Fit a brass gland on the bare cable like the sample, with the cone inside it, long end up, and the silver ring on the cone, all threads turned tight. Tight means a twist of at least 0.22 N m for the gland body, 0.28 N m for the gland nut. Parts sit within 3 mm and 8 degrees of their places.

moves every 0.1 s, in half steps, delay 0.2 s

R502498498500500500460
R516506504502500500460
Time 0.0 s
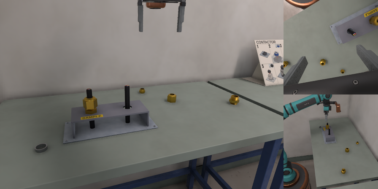C521 R514506405500600500401500490110

R535520511502500500463
R563538523508498501500
R584552534514498504500
R601560540522498505500
R607562543525498506500
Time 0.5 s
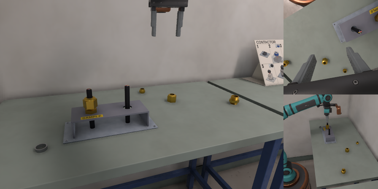C521 R521511408500600502401500489068

R609562543528496504500
R609562545528496504500
R609564545526496504500
R609562543528498504500
R609562543528498502500
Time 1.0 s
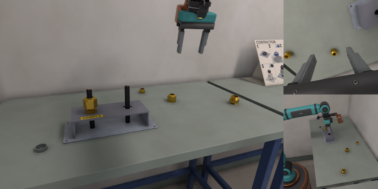C521 R544525418495598520401498487068

R609560543528498502500
R607560545528496502500
R609562545528496502500
R607562545528498502500
R607564545526498504500
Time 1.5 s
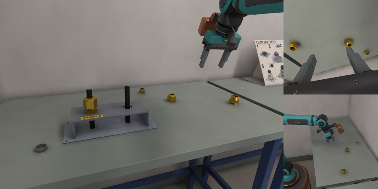C521 R568539428491592539401497484068

R607564545526498504500
R607564547526498502500
R605566547528498502500
R600568548528498502500
R594570547524498501500
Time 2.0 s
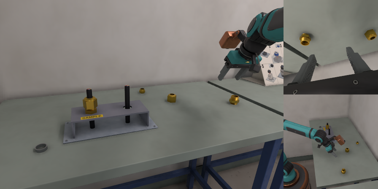C521 R592554439488582556402498481068

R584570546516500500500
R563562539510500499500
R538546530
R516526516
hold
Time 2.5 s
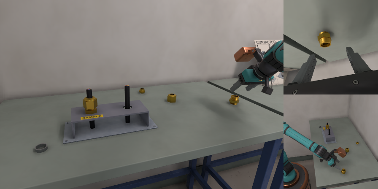C521 R610569449486573566402499479068

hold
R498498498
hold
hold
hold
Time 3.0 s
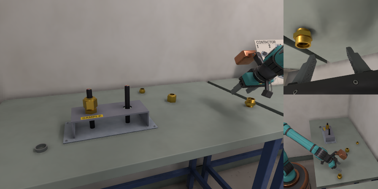C521 R611571450486573567402500480068

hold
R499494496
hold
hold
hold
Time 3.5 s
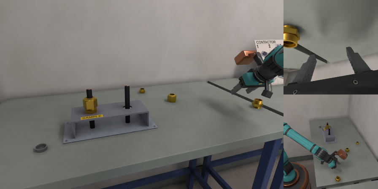C521 R611571450486573567402500480068

R502498498500502500500
R522498489500506500500
R549500481498512500500
R579506469498520500500
R593516467500526500500
R588530476500526500500
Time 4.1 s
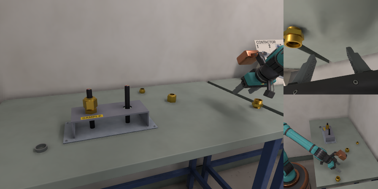C521 R615571449488573567401500483068

R570542490500524498500
R541550508
R518550519500508498500
R505542523
R500532518
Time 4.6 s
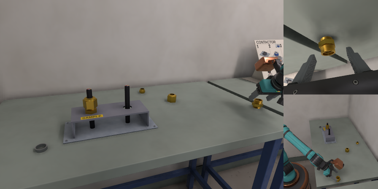C521 R632578445500574568400500500068

R499516510
hold
hold
R498498498500500500460
R498498498500500500460
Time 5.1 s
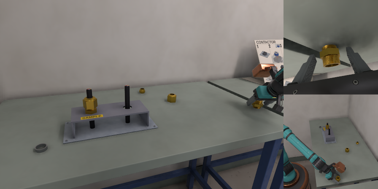C521 R633585449501574568400500501068

R498498498500500500460
R498498498500500500462
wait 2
R488476496
R473456492
R442438482500496500500
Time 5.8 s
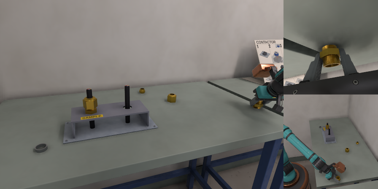C521 R632585449501574568400500501038

R413434474500494500500
R391438469498488500500
R382442465498484500500
R378448465496482499500
R376450465498482500500
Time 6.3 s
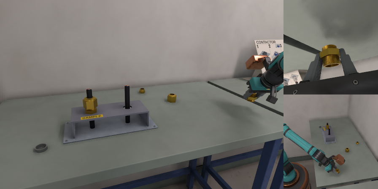C521 R619574445499574567400500498038

R374454464498480502500
R374456464498480502500
R374458462498480502500
R374458462498480502500
R374458462500480502500
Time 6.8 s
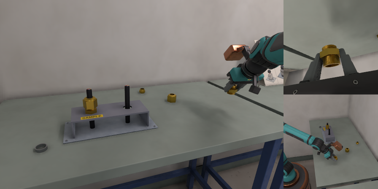C521 R592564438490576565401501484038

R374460464500480502500
R372460464500480502500
R372462464500480502500
R372462462500480502500
R372464462500482502500
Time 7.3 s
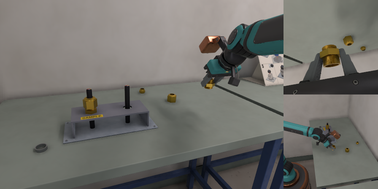C521 R564556430481576562405501470038

R372466464502482502500
R372466464502480502500
R370466464502480502500
R370468462501480504500
R370470462501480504500
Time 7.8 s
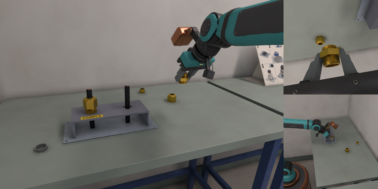C521 R536548422473576559409501458038

R370472462503480505500
R370474464504480503500
R370480462504482503500
R378490465502486502500
R391500469
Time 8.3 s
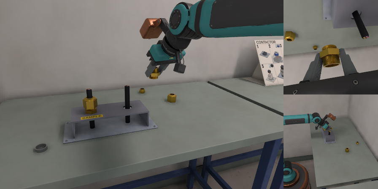C521 R507542415464574556416501445038

R424512477
R458520486500498502500
R485518494500498502500
hold
hold
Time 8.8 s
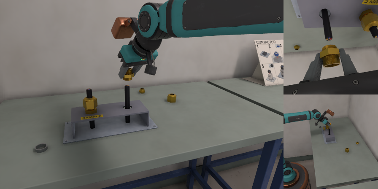C521 R486543409460574554420500440038

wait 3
R502496498
hold
hold
R504508499
R505518497
R505530497
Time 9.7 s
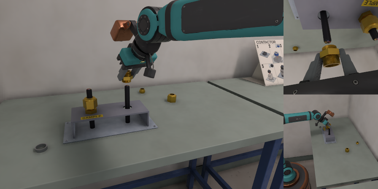C521 R486544409459574554420500440038

R503538496
R500558498
R500574498
R500580498
R502570498
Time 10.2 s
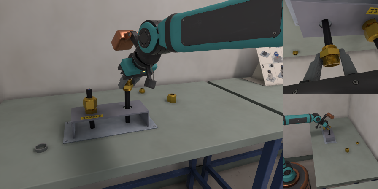C521 R486554409459573554420500440038

R502552498
R502536498
R501520496
hold
hold
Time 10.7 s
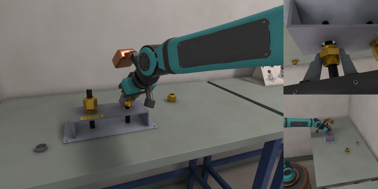C521 R486567409459574554420500440038

R502496498
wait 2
R500498500
R500500500
R500504500
R500506498
hold
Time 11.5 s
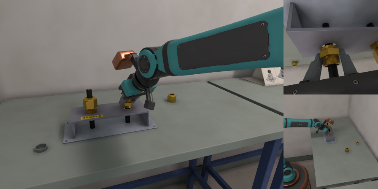C521 R486568409459574554420500440038

hold
hold
R500500498500500500517
hold
hold
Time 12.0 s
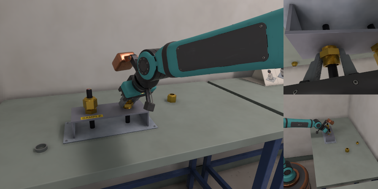C521 R486569409459574554420500440038

R502498498
R502498498498500500500
R502498498491500493500
R500498498482500485500
R500498498472500480500
R503500496469500476500
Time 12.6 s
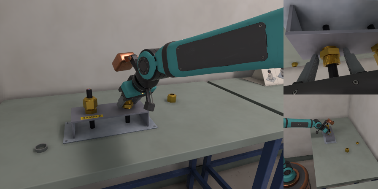C521 R486570409460575553420500440055

R505500495467500475500
R505500495467500473500
R505498495467500475500
R503496494465500475500
R505496495465500475500
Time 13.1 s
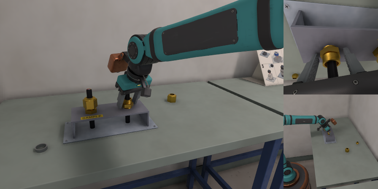C521 R487570408473589536420500440055

R505496495465500473500
R505496497467500475500
R503496496471494476500
R503496496482462483500
R503496496491424491500
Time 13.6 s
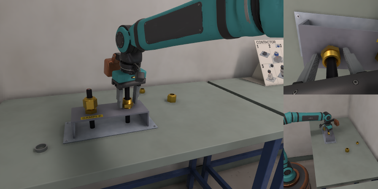C521 R487570408491599511420500440055

R503496496496396497500
R502498498500388500500
R502498498500388500500
R502498498500388500500
R502496498500388500500
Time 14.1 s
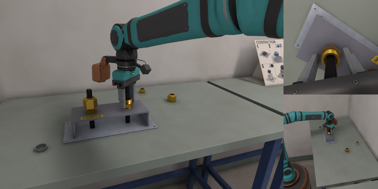C521 R487570407500600500464500407055

R502498500500388500500
R502498498500388500500
R502498498500388500500
R502498498500388500500
R502496498500394500500
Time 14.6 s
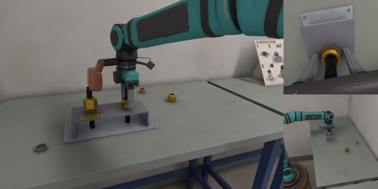C521 R487570407500600500548500412055

R502498498500426500500
hold
hold
R502496500500500500460
R502496498500500500460
